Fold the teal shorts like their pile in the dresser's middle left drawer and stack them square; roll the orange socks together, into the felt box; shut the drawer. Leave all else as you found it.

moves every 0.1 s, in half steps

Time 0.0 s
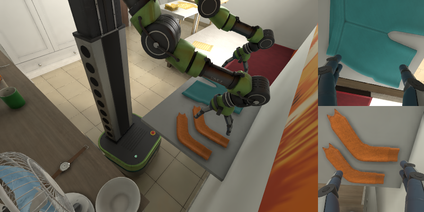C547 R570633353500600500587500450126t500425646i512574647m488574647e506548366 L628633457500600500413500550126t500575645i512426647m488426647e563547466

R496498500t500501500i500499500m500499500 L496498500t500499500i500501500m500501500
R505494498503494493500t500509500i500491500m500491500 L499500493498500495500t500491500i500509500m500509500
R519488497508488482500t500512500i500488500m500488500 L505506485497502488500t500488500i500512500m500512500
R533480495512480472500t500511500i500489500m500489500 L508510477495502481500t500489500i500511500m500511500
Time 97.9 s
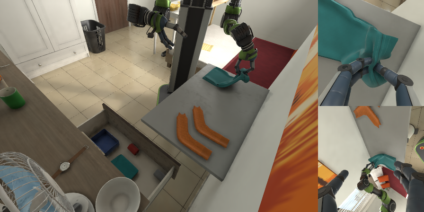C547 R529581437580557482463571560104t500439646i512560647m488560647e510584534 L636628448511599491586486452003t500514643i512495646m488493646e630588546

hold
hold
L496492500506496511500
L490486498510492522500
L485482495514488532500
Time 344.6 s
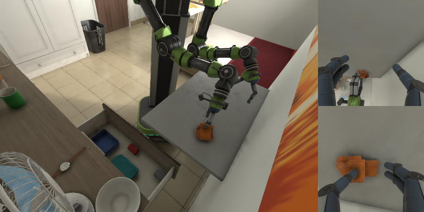C547 R573647367496600492543509590060t500461646i512538646m488538647e521595449 L623641409464581453578499438100t500559645i512442646m488442647e575624508

R494464493511496496500
R487458479513492495500
R480468465513490495500
R474476454511486494500
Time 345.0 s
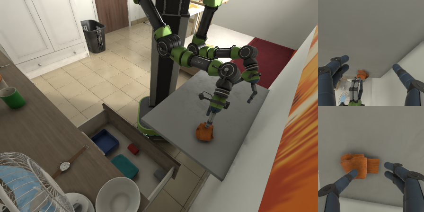C547 R571642365498600498540502592060t500461646i512538646m488538647e520592445 L623640409464581453578499438100t500559645i512442646m488442647e575624508

R472482449511486494500
R472488449509484495500
R474494449506484496500
R480498465503488497500
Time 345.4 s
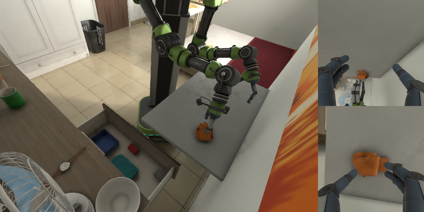C547 R567640356501600504532496595060t500461646i512538646m488538647e519587439 L623641409464581453578499438100t500559645i512442646m488442647e575624508

R486498481
hold
hold
hold
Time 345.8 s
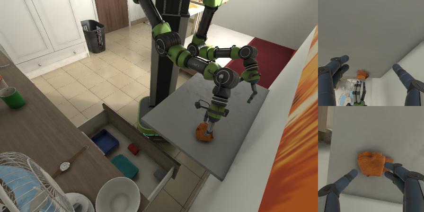C547 R566640354501600505529495596060t500461646i512538646m488538647e518586437 L623640409464581453578499438100t500559645i512442646m488442647e575624508

hold
R494512484504500500500t500505500i500495500m500495500
R488524468508502497500
R487536466511502496500t500505500i500495500m500495500
R489542476511502496500t500505500i500495500m500495500
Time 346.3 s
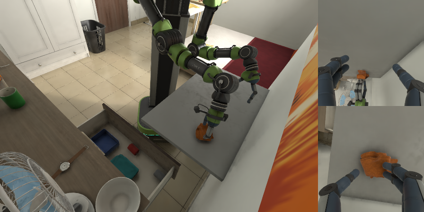C547 R565643350502600509530491595052t500465646i512534646m488534647e519580432 L623640409464581453578499438100t500559645i512442646m488442647e575624508

R492546488t500505500i500495500m500495500
R494546498503500497500t500506499
R497534503t500502500
hold
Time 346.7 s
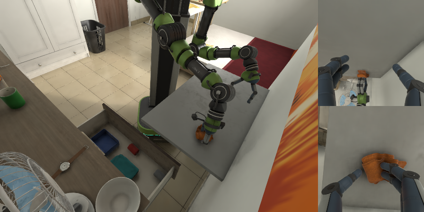C547 R565651348503599512530487595042t500471645i512530647m488530647e520571427 L623640409464581453578499438100t500559645i512442646m488442647e575624508

hold
Rm500499500
hold
Ri500499500
Rt500505500i500495500m500495500
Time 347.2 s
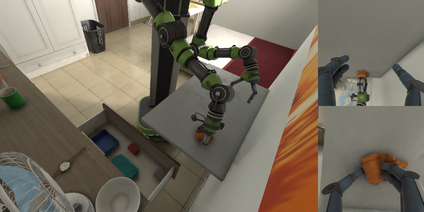C547 R565652348504599512530487595042t500470646i512530646m488530647e521570427 L623640409464581453578499438100t500559645i512442646m488442647e575624508

hold
Rt500505500i500495500m500495500
Rt500505500i500495500m500495500
Rt500505500i500495500m500495500
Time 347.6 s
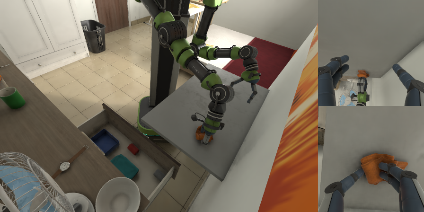C547 R565652348504599512530487595034t500475646i512526646m488526647e521570427 L623640409464581453578499438100t500559645i512442646m488442647e575624508

Rt500505500i500495500m500495500
Rt500505500i500495500m500495500
Rt500505500i500495500m500495500
R496498505t500505500i500495500m500495500
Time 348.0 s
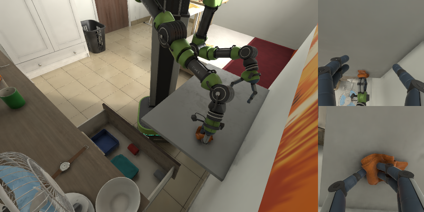C547 R565652348504599512530487595021t500482646i512520646m488521647e521570427 L623640409464581453578499438100t500559645i512442646m488442647e575624508

Rt500505500i500495500m500495500
Rt500506500i500495500m500495500
R498496504i500495500m500495500
Ri500495500m500494500
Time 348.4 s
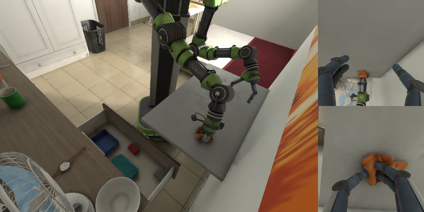C547 R564652348504599512530487595011t500488646i512515647m488516647e520571427 L623640409464581453578499438100t500559645i512442646m488442647e575624508

Ri500495500m500494500
Rt500504499i500498499m500498499
R497498503t500509497i500495498m500495498
Rt500512495i500492497m500492497
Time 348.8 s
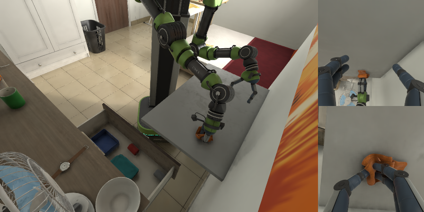C547 R565651348504599512530487595004t500491645i512512646m488513647e520571427 L623640409464581453578499438100t500559645i512442646m488442647e575624508

Rt500509496i500493498m500493498
Rt500507497i500494498m500494498
Rt500505498i500495498m500495498
Ri500496498m500496498
Rt500504499i500496499
Ri500497499
Rm500496499
hold
R498494506495500502500t500507497i500494498m500494498
R499486508484502506500t500511494i500491496m500491496
